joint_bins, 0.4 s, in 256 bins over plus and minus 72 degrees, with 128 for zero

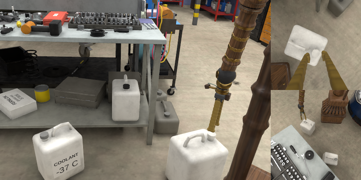R joints -36 57 107 -1 16 121, 676 469 440, 0 0 -100, 100 9 0, 59. Camera -492 125 1230, 69 56 -46, 64 -76 5

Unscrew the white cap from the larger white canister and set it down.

128 129 128 128 128 128 108
